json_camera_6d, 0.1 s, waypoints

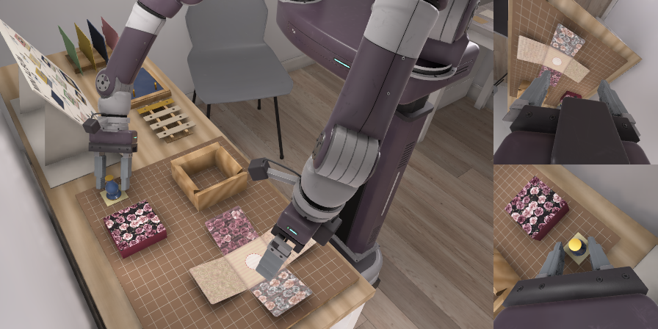R -304 44 946, -5 99 11, -100 -5 3, 46. L 58 131 655, -26 64 72, -56 51 -65, 94. Base. Camera 743, 3 -72 -69
{"right": {"position": [-0.304, 0.044, 0.946], "rotation": [-0.033, 0.106, -0.994, -0.998, -0.054, 0.028], "gripper": 0.046}, "left": {"position": [0.058, 0.131, 0.655], "rotation": [0.785, 0.577, -0.227, -0.561, 0.507, -0.655], "gripper": 0.094}, "base": [0.000, 0.000, 0.000]}

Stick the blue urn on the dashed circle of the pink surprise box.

{"right": {"position": [-0.304, 0.046, 0.947], "rotation": [-0.031, 0.112, -0.993, -0.998, -0.062, 0.024], "gripper": 0.046}, "left": {"position": [0.058, 0.131, 0.656], "rotation": [0.785, 0.577, -0.226, -0.561, 0.507, -0.654], "gripper": 0.094}, "base": [0.000, 0.000, 0.000]}
